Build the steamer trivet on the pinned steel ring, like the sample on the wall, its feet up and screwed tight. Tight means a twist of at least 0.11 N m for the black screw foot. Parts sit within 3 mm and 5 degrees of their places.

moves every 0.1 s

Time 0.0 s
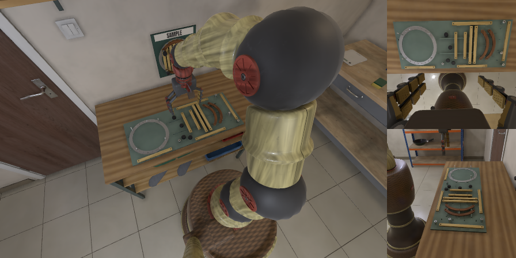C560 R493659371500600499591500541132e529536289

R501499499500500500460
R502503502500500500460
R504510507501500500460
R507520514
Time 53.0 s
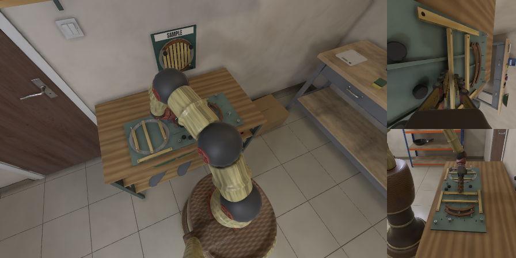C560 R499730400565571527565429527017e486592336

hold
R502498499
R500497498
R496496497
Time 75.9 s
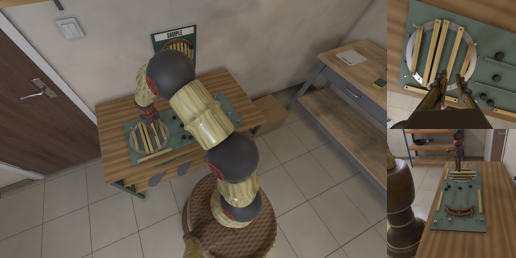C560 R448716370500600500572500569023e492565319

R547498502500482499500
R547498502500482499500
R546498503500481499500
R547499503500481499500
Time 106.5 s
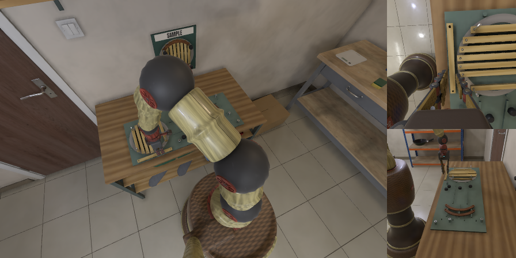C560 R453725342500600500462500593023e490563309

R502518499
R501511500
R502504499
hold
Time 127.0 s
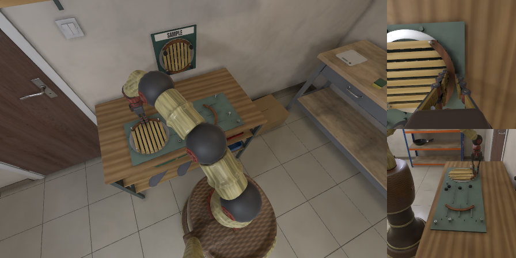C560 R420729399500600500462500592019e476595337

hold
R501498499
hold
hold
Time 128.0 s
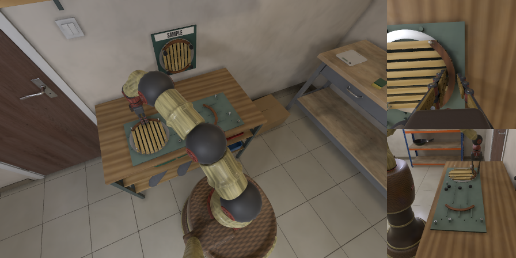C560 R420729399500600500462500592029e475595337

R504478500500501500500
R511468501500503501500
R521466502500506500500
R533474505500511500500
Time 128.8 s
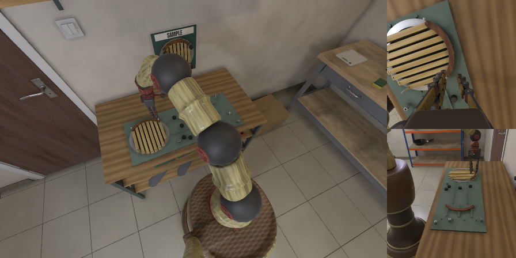C560 R443715403499600500491499600029e490579335

R551499506499518499500
R551498507499518500500
R552498508500519500500
R552498507500519499500
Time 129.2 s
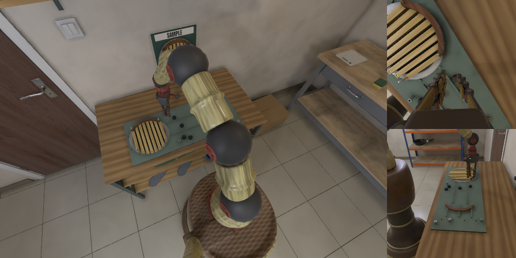C560 R464716406499600500519500598029e501574338

R551498507500519499500
R550499507500518499500
R551499507500518500500
R551498507500519500500
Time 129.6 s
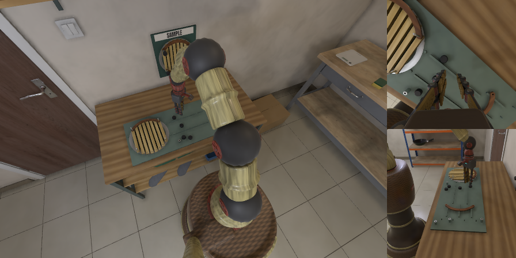C560 R485716409499600500545500589029e512572339

R552498507500519499500
R551498507500518499500
R551499507500518499500
R551499507500519499500
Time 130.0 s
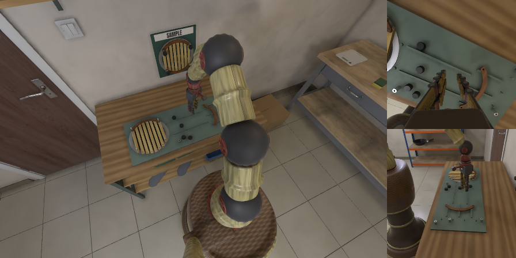C560 R506716412499600500567500574029e522570341

R550499506500519499500
R550498506500518500500
R550498507500518500500
R547498507500518499500
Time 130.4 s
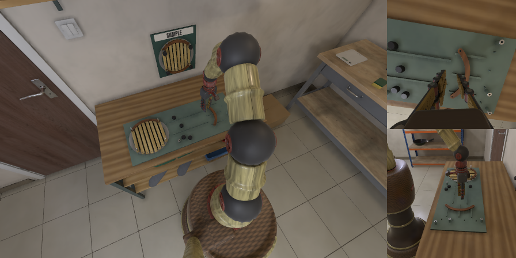C560 R527716415499600500585501553029e533570343

R541500505500516499500
R528505503501510499500
R514509501501505499500
R503506499
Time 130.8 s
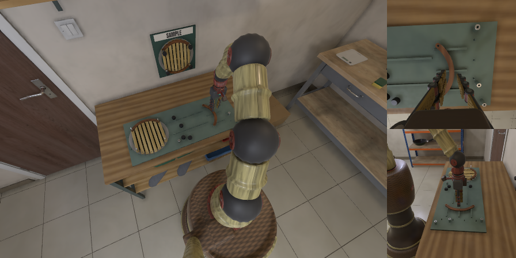C560 R539718417499600500593501538029e539572345

R500501499
hold
hold
R500497499500500500500
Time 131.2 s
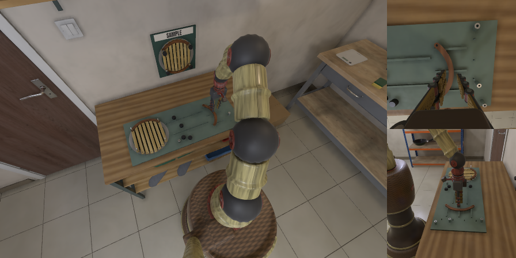C560 R540719417500600500593500538029e540573345

hold
R499498499
hold
hold
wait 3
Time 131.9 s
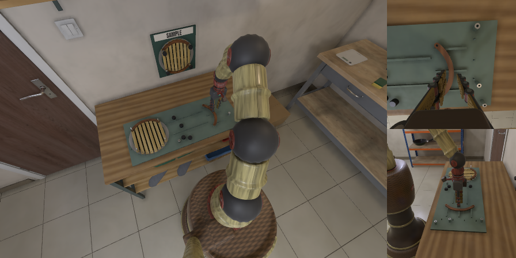C560 R539719417500600500593500538029e540573345

R498498498
hold
hold
hold
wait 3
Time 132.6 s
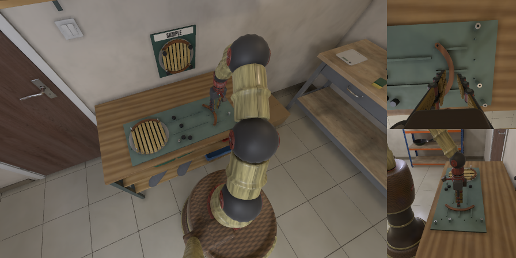C560 R539719417500600500593500538029e539573345

R499507499
R499517499
R499523499
R500521499
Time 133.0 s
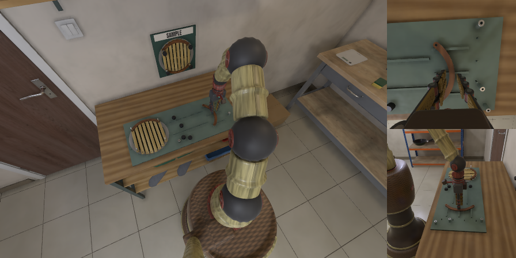C560 R539725417500600500593500538029e539577348

R500516498
R500510498
R500504498
hold
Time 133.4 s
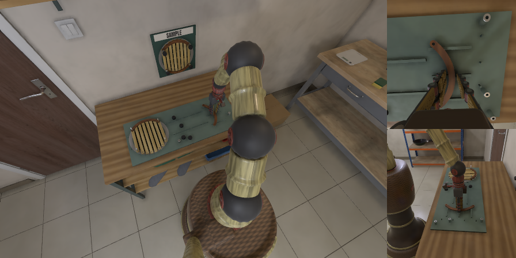C560 R539731417500600500593500538029e539580350

R499498499
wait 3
R500498499500500500480
hold
hold
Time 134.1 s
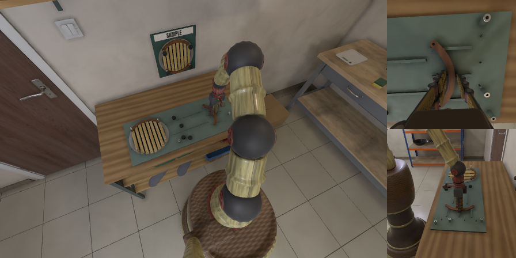C560 R539731417500600500593500538029e539580350

hold
hold
hold
hold
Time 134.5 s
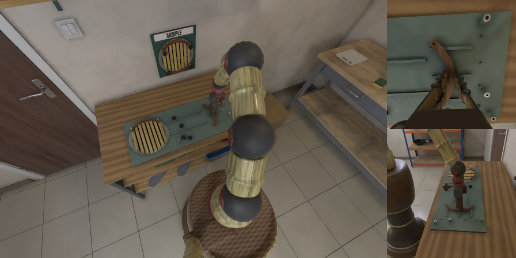C560 R539731417500600500593500538020e539580350

hold
hold
hold
hold
hold
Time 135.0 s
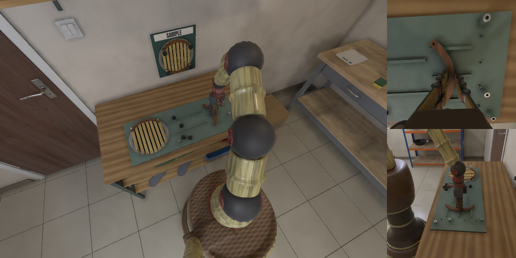C560 R539731417500600500593500538019e539580350

R500489498
R499478498
R493466494500502500500
R486463488500505500500
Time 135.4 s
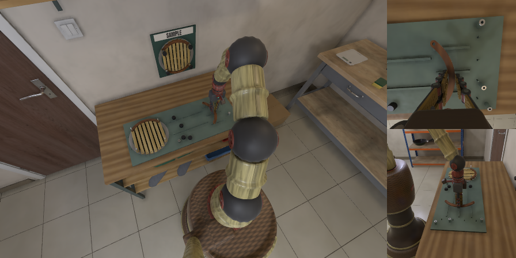C560 R537721415500600500593500535019e539575346

R477471482500510500500
R470484477499515500500
R465494473499518500500
R462497472500519501500
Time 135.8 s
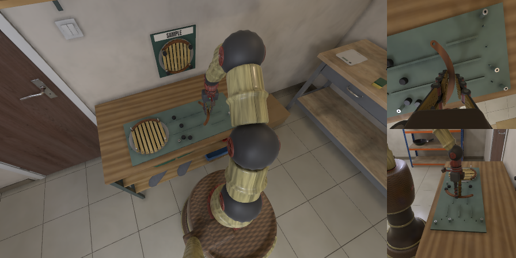C560 R525716406501600500599499514019e533567338

R461498470500518501500
R462498469499518501500
R462499469499519501500
R462499470500519501500
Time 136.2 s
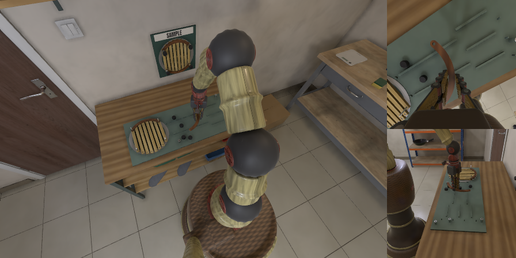C560 R508716394501600500599500486019e524563332

R461499471500518501500
R462498470499518501500
R462498470499518501500
R462498470500518501500
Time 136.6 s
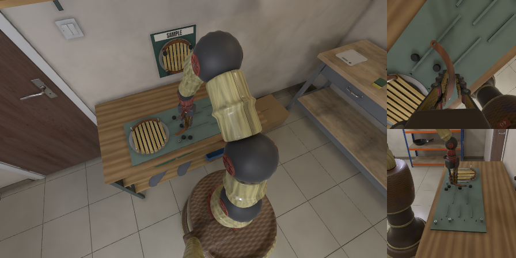C560 R492715382501600500592499460019e516561326

R462499470500519501500
R462499470499519501500
R462498471499519502500
R462498470499518502500
